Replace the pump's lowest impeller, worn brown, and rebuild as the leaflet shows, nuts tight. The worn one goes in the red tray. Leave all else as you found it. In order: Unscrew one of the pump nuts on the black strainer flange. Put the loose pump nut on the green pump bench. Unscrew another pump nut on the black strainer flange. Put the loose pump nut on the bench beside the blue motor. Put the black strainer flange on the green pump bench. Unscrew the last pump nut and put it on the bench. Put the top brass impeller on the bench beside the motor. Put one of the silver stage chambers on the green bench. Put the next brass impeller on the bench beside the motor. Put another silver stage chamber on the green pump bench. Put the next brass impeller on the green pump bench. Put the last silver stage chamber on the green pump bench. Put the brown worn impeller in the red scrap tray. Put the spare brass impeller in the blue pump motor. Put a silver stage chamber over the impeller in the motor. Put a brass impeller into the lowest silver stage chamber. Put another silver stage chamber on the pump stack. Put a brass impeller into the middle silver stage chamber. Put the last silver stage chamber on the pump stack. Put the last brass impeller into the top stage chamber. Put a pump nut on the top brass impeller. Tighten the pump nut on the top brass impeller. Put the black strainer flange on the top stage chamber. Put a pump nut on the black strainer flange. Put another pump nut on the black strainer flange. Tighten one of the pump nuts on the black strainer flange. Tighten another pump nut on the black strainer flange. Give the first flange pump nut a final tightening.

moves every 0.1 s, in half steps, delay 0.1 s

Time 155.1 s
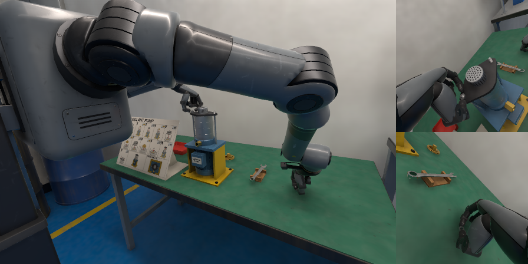C516 R589613408500600500529500596001t517534607i525557609m506545563r486542556e543505332 L490537469500600500419500442008t517471608i525436609m506456575r487460567e382511465

L500504500
L500506500
L500508500
L500500500
hold
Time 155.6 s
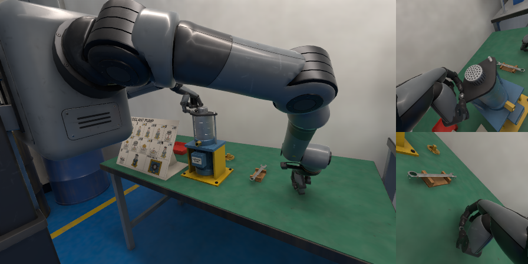C516 R589613408500600500529500596001t517534607i525557609m506545563r486542556e543505332 L490538469501600500419501442008t517471607i525436609m506456575r487460567e381512465

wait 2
Lt500501500
Ri499493496
hold
R500502500
R500504500
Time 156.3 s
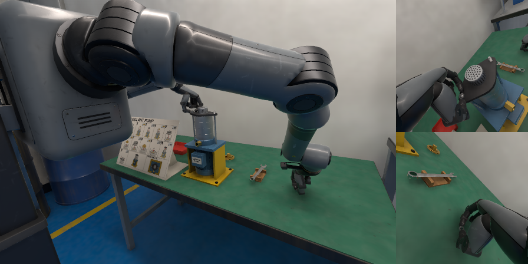C516 R589613408500600500529500596001t517534607i525557610m506545563r486542556e543505332 L490538469500600500419500442009t517471607i525436609m506456575r487460567e381512465

R500506500
R500506500
R500506500
R500506500
R500506500
